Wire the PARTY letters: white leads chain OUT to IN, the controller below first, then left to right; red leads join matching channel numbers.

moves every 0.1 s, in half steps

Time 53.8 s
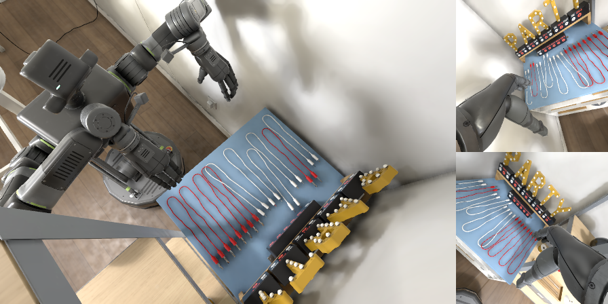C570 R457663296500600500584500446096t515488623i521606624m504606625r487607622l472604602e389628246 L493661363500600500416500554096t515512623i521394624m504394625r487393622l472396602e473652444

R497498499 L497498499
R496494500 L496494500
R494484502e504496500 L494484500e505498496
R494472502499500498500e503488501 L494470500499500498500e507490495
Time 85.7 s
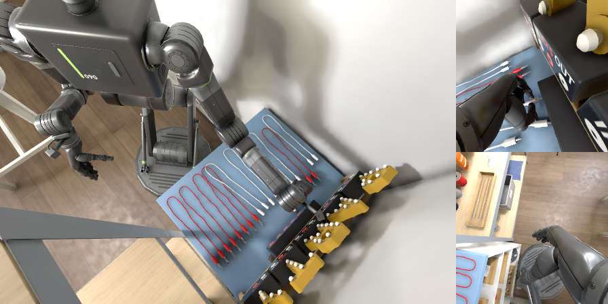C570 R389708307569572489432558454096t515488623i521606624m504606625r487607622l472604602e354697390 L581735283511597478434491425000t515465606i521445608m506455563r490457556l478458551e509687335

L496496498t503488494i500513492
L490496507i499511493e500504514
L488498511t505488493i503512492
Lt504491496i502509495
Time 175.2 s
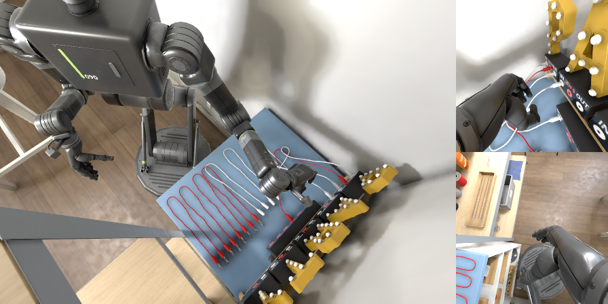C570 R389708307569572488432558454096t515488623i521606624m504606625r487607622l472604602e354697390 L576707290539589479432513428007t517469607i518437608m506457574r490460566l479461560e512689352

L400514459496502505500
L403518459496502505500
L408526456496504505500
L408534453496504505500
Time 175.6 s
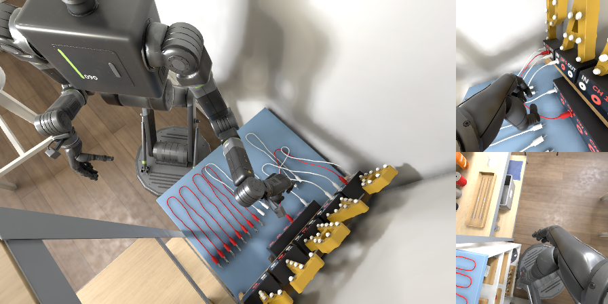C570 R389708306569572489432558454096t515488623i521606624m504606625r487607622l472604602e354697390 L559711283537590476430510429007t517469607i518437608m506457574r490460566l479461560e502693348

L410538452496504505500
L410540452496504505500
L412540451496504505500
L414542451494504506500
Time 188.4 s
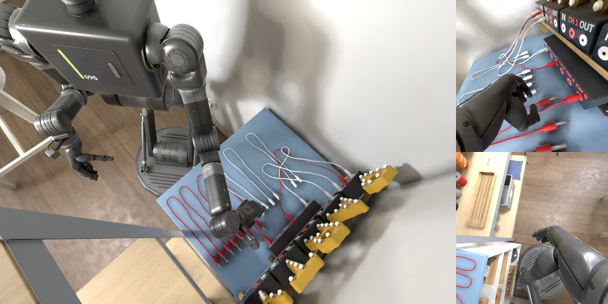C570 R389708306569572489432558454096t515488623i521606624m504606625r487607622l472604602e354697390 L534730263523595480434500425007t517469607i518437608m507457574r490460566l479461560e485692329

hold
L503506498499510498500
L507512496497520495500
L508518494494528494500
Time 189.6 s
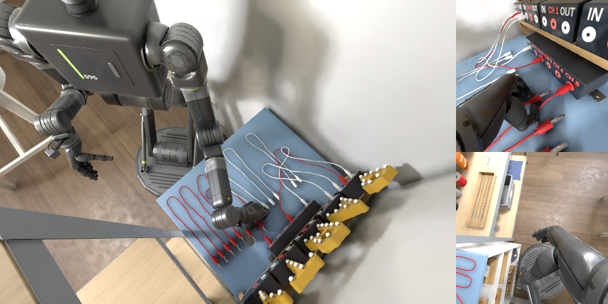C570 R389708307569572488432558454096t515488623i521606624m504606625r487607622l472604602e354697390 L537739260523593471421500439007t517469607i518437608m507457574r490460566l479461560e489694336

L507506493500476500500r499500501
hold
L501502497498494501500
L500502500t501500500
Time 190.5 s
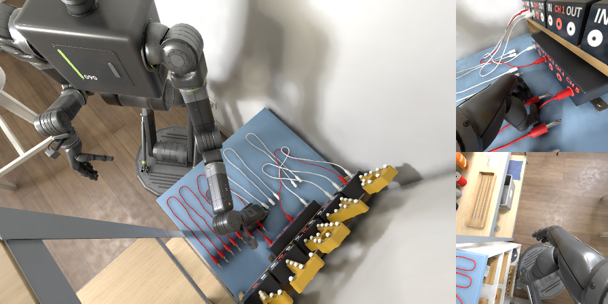C570 R389708306569572489432558454096t515488623i521606624m504606625r487607622l472604602e354697390 L538739259525593472426500433007t517469606i518437608m506457574r490460566l479461560e487693331

Lr501500500
L500502500505500504500
L499502498510500508500
L499502498508500509500m501500500
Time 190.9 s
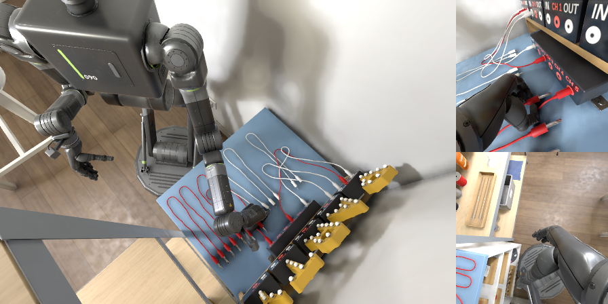C570 R389708306569572488432558454096t515488623i521606624m504606625r487607622l472604602e354697390 L538739259522594476426501433007t518469606i518437608m506456575r491460566l479461560e488692330

L499500498504500507500
L500500500
Lt500501500
Lm499500500
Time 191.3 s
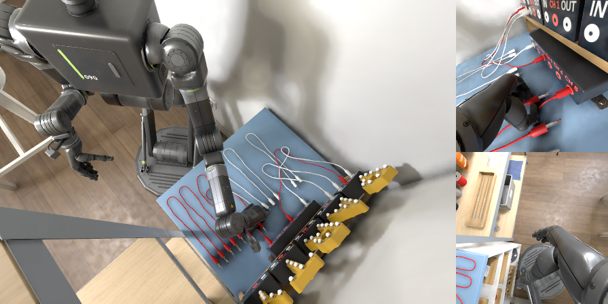C570 R389708306569572489432558454096t515488623i521606624m504606625r487607622l472604602e354697390 L538739259520595477426500433007t518469606i518437608m507456574r491460566l479461560e488692329

Lt500497500i500504500
Lt500496501i501505500
Li501505500
Lt500497500i501505500
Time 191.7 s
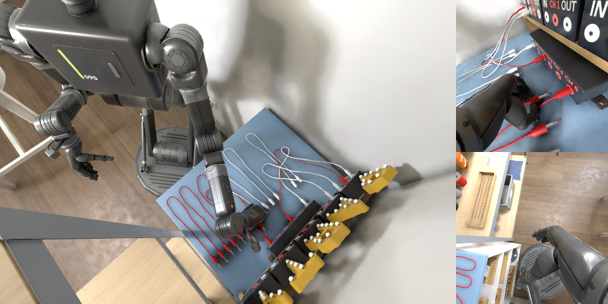C570 R389708306569572489432558454096t515488623i521606624m504606625r487607622l472604602e354697390 L538739259520595477426500433003t518467607i519441609m506457574r491460566l479461560e488692329

Lt500498498i500503498
Lt500493496i501508495m501500497r499500497l500500497
Lt501488493i502512492
Lt501487494m500500497r500500497
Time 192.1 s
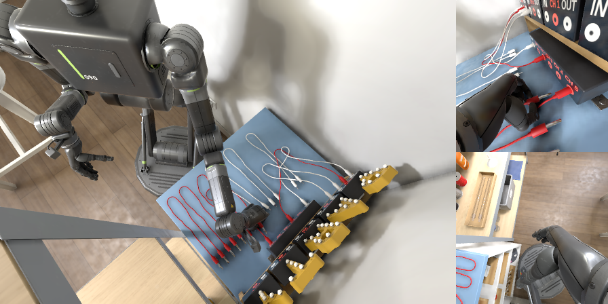C570 R389708306569572489432558454096t515488623i521606624m504606625r487607622l472604602e354697390 L538739259520595477426500433001t518466605i518443607m507457572r490460564l479460557e488692329

Lm500500497r500500497l501500498
Li502511494m500500497l501499498
Lm500500497r500500497l501499498
Li502512494m500500497r500500497l500500498
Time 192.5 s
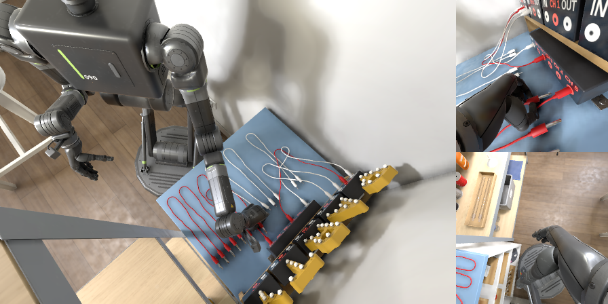C570 R389708306569572489432558454096t515488623i521606624m504606625r487607622l472604602e354697390 L538739259520595477426500433001t518465606i518443607m507456568r490460560l479460555e488692329

hold
Lm500500497r500499497l500500498
L497494499
L498482501
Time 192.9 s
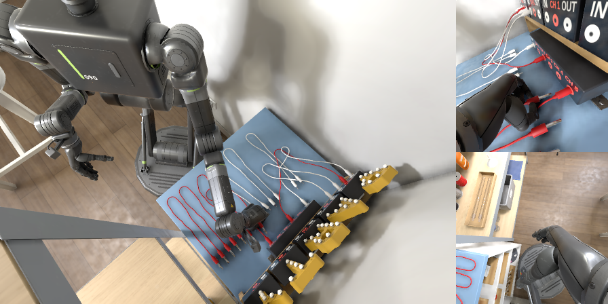C570 R389708306569572489432558454096t515488623i521606624m504606625r487607622l472604602e354697390 L538739259520595477426500433001t518465606i518443608m507456565r490459558l479460553e488692329

L500462500501500497500m500499498r500499499l500499498
L503440501502500496500
L512424507503498493500e519496499
L527414515504496492500m500499499r499499499
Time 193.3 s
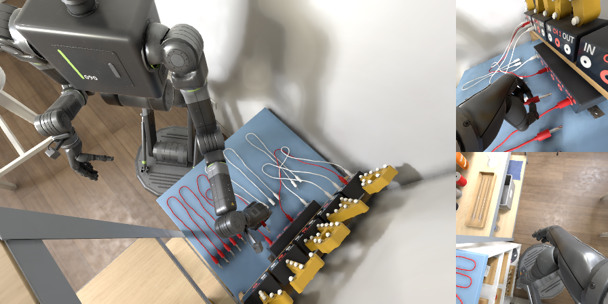C570 R389708306569572489432558454096t515488623i521606624m504606625r487607622l472604602e354697390 L540726261524595478427503432001t517465606i519443608m507455563r490459557l478459551e490692329

L547420531507496488500e522496504
L564432541506496487500e504500507
L574448554507494486500e491506508
L581462559507494486500e500506514
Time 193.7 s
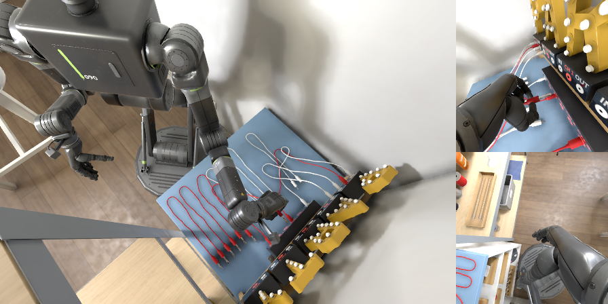C570 R389708306569572489432558454096t515488623i521606624m504606625r487607622l472604602e354697390 L554714270532593484430512430002t517465606i519443608m506455562r490458556l478459551e492692331

L584478561507494486500
L591492560507494486500
L592500559507496486500
L587502555507496488500
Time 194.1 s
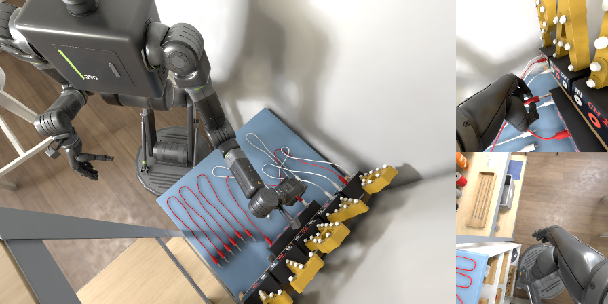C570 R389708306569572489432558454096t515488623i521606624m504606625r487607622l472604602e354697390 L571712281541591489433521429002t517465606i519443608m506455562r490458556l478459551e498692337

L574504539505496489500
L560506518
L542508501
L529506493
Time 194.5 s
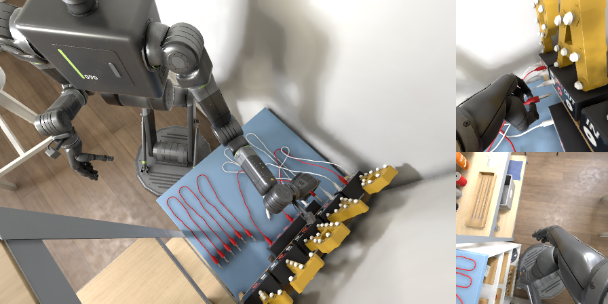C570 R389708306569572488432558454096t515488623i521606624m504606625r487607622l472604602e354697390 L585714287545589491435525428002t517465606i519443608m506455562r490458556l478459551e504690338

L514504493
hold
hold
hold
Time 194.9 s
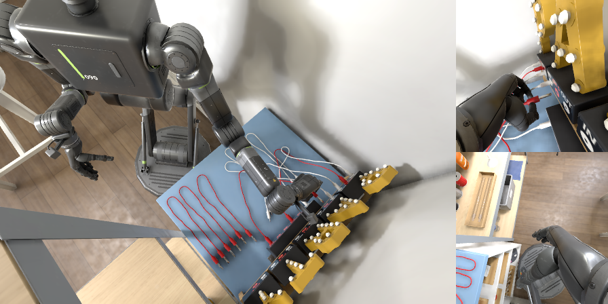C570 R389708306569572488432558454096t515488623i521606624m504606625r487607622l472604602e354697390 L587714286545589491435525428002t517465606i519443608m506455562r490458556l478459551e505689337

hold
L501498494
L505496489499498498500
L507496486
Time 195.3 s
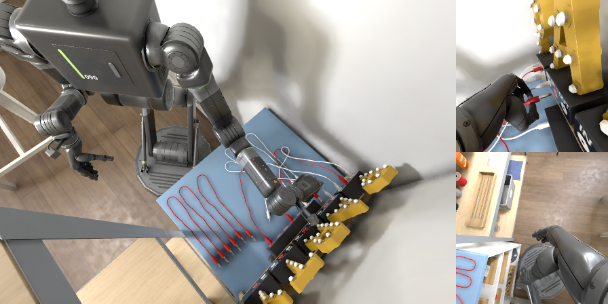C570 R389708307569572489432558454096t515488623i521606624m504606625r487607622l472604602e354697390 L588714285545589491436525427002t517465606i519443608m506455562r490458556l478459551e506689336

L507496486
L507496488
L506496491
hold
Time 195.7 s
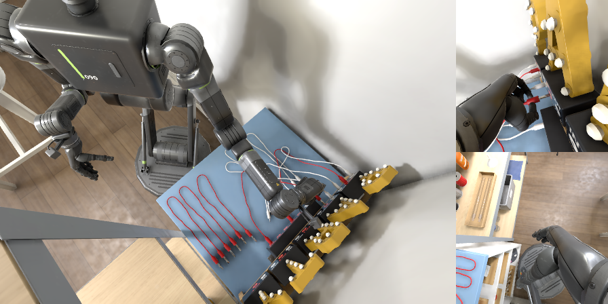C570 R389708306569572489432558454096t515488623i521606624m504606625r487607622l472604602e354697390 L589714283545589491436525427002t517465606i519443608m506455562r490458556l478459551e507687334

hold
hold
L498494497t503480488i504519488m500501501r500499500l500500501
L497490495t505471479i507526479
L501490494t505471478i507527478
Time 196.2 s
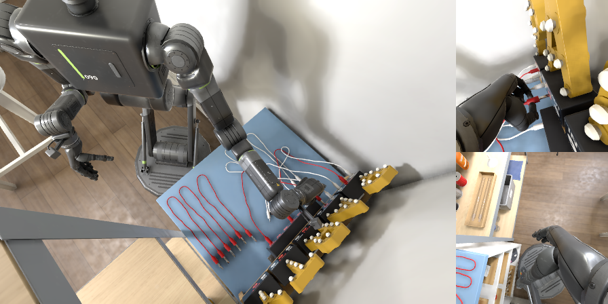C570 R389708306569572489432558454096t515488623i521606624m504606625r487607622l472604602e354697390 L589713282545589491436525427001t517465606i519443608m507455563r490457556l478459551e507687333

L504494492t505470477
L508496490i507527477l501500499
L508496487m500499499
L510496486
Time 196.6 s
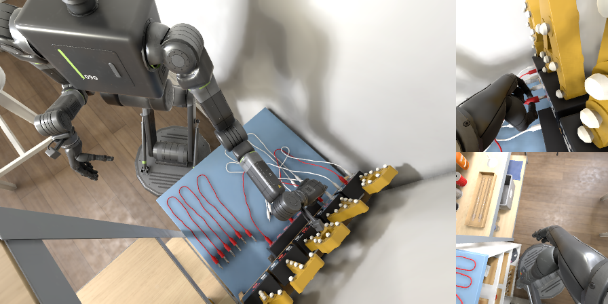C570 R389708306569572488432558454096t515488623i521606624m504606625r487607622l472604602e354697390 L590713281545589492436525427000t516464606i518442608m507455563r490457556l478459551e508686332

L513496484
L514498481
L514498481
L514496481
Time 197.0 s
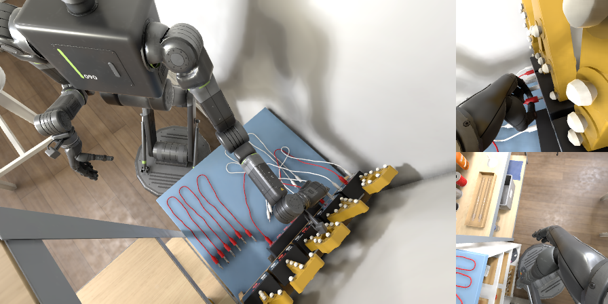C570 R389708307569572488432558454096t515488623i521606624m504606625r487607622l472604602e354697390 L592713279545589492437525427000t514463605i518442608m506455562r490457556l478459551e509684329

L516496477
L516496477
L516496477
Lt510474480
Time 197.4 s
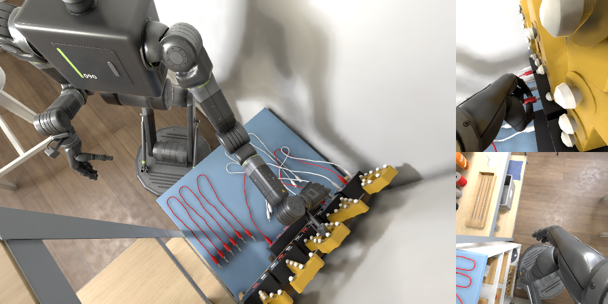C570 R389708307569572488432558454096t515488623i521606624m504606625r487607622l472604602e354697390 L593713278545589492437526427000t511462604i518441608m506455562r490457556l478459551e510683327

L514498481
hold
L512498482500502500500
hold
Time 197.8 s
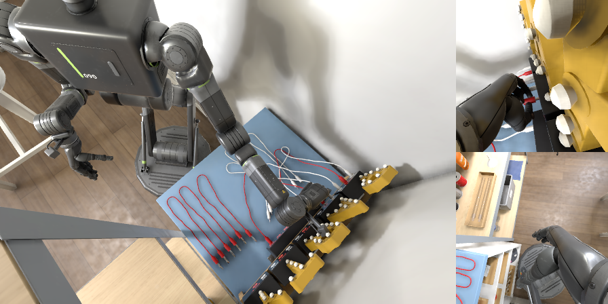C570 R389708307569572488432558454096t515488623i521606624m504606625r487607622l472604602e354697390 L593713278546589492437526426000t510461604i518441608m506455562r490457556l478459551e510683327

hold
L502502496500500500500
hold
hold
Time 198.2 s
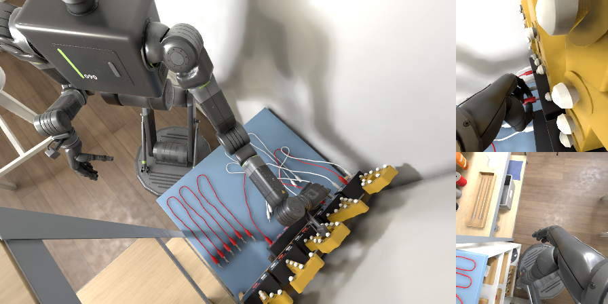C570 R389708306569572488432558454096t515488623i521606624m504606625r487607622l472604602e355697390 L593713278546588492438526426000t511462604i518441608m506455562r490457556l478459551e510683327

hold
hold
L499500498500500500500
hold
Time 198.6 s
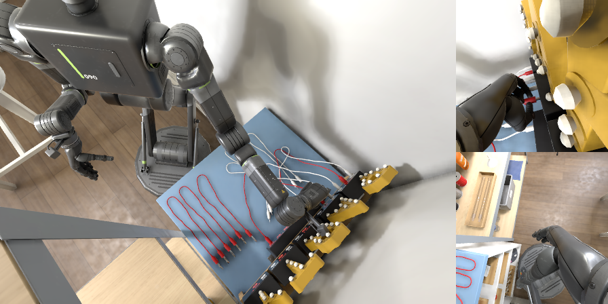C570 R389708306569572488432558454096t515488623i521606624m504606625r487607622l472604602e355697390 L593713278546588492438526426000t511462604i518441608m506455562r490457556l478459551e509683328

L501500497
hold
L499498498500500500500
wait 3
Lt509476482i506527480
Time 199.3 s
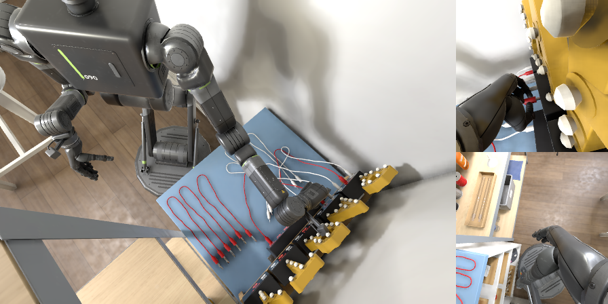C570 R389708306569572489432558454096t515488623i521606624m504606625r487607622l472604602e354697390 L593713278546588492439526425000t511462604i519441608m506455562r490457556l478459551e509684328

Lt504488494i502514493
Lt500501500i500501500
Li499499500
Lt499501500i495498499
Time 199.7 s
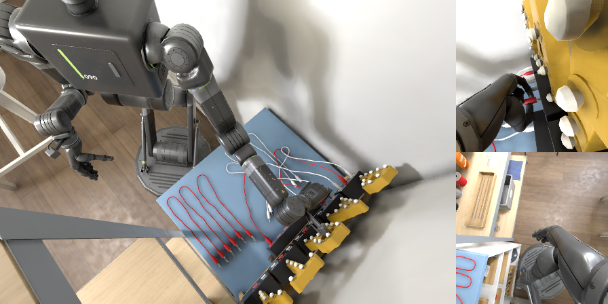C570 R389708307569572488432558454096t515488623i521606624m504606625r487607622l472604602e354697390 L593713279547588492439526425001t511464605i520440609m506455562r490457556l478459551e509684328

L499500498t500502499i498498499
Lt500503499i499497499
Lt501503500i499498500
hold
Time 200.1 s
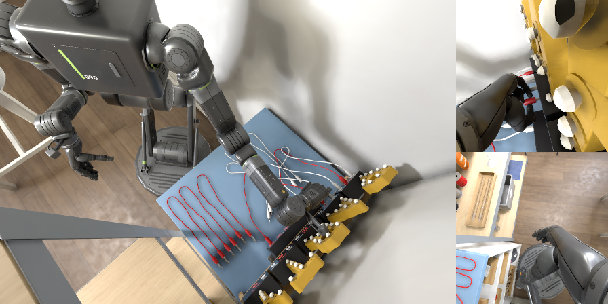C570 R389708306569572489432558454096t515488623i521606624m504606625r487607622l472604602e354697390 L593713278546588492438526425006t511467604i518437608m506455562r490457556l478459551e509684328

L501498494500502500500t502501501m500501503r500501502l500501501
L506496487501504502500t504501501i500501500m500501506r500502504l500502505
Lt505501502r500501503
L499498496m500500506r500501506
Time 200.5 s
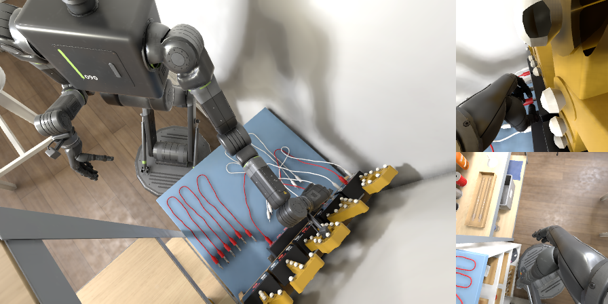C570 R389708306569572489432558454096t515488623i521606624m504606625r487607622l472604602e354697390 L594713277545589492437525427006t515468606i518438608m506456568r490459560l478461555e510683327

L493498504500502500500m500500506l501500502
L489498509t501500500m500501505r500501505l501500502
L483498514m500500502r500500502
L477498520m500500501l500500502
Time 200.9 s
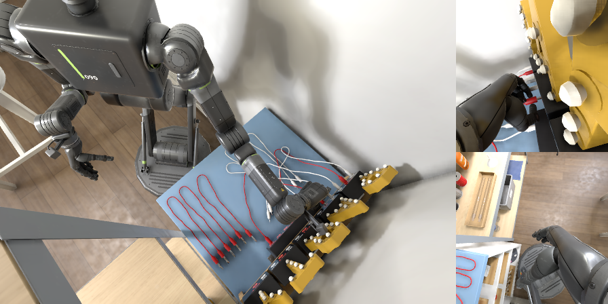C570 R389708306569572489432558454096t515488623i521606624m504606625r487607622l472604602e354697390 L592713279545589491436525427006t517469606i518438608m507456573r490460565l479461557e509684329

L477496523r500500501
L477496523
L482496517l501500501
hold
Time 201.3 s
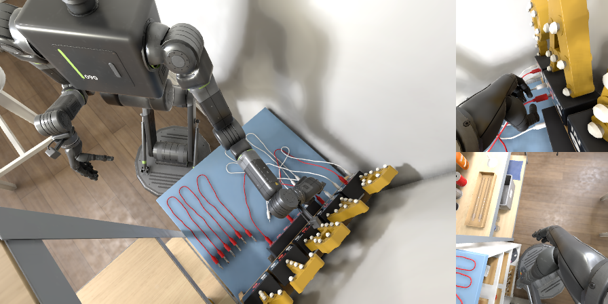C570 R389708307569572489432558454096t515488623i521606624m504606625r487607622l472604602e354697390 L588712283545589491436525427006t517469606i518438608m507456573r490460566l479461559e506688334

Lm500500501
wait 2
L497498499
Lt501499500i500501500
Lt501495500i501505500
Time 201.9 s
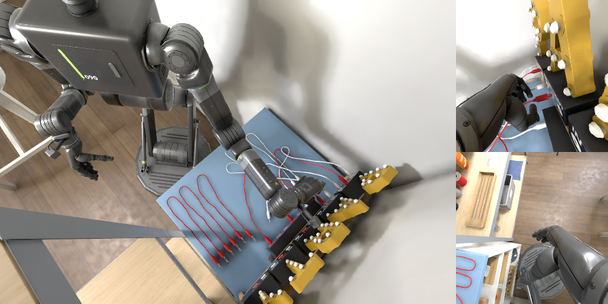C570 R389708306569572489432558454096t515488623i521606624m504606625r487607622l472604602e354697390 L588713283545589491436525427006t517468606i518438608m507456574r490460566l479461559e506688334

hold
Lt500496500i500505500
Li500505500
Li500505500
